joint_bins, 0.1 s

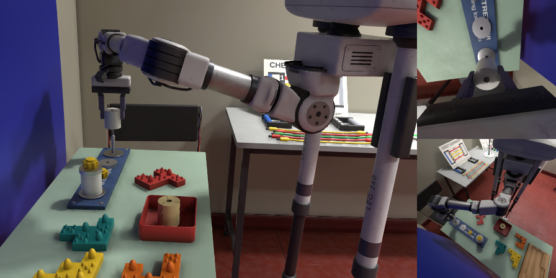R joints -2 107 93 81 73 89 -160, 692 -371 144, 0 0 -100, 99 -15 0, 49. Torso joints 535. Base. Camera 723 830 477, -26 -91 -32, -96 26 5

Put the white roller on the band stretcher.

128 127 129 128 129 127 128 90 128 128 128 128
